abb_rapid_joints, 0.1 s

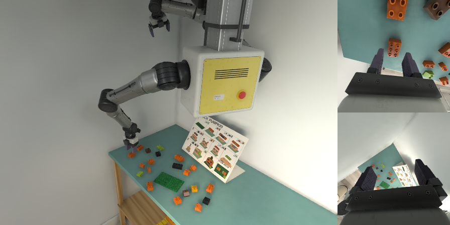R joints 125 -12 -94 55 93 -104 60, 548 118 806, 45 -27 -85, -2 -95 30, 94. L joints 54 44 -114 74 70 -38 -8, 417 359 57, 0 0 -100, -81 -59 0, 47. Torso joints 597. Base. Camera -818 513 947, 85 -29 -44, -31 -95 2
T_ROB_R: MoveAbsJ [125.3,-12.4,-94.4,55.3,93.0,-103.8,59.6], vmax, fine, tool0;
T_ROB_R: g_MoveTo 94.0;
T_ROB_L: MoveAbsJ [53.8,44.4,-113.8,74.3,69.5,-37.5,-8.3], vmax, fine, tool0;
T_ROB_L: g_MoveTo 46.6;
Set_torso [597.0];
Set_base [0.0,0.0,0.0];

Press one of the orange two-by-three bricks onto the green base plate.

T_ROB_L: MoveAbsJ [51.3,41.9,-113.1,69.2,71.3,-35.7,-10.5], vmax, fine, tool0;
Set_base [-0.1,-0.1,0.0];
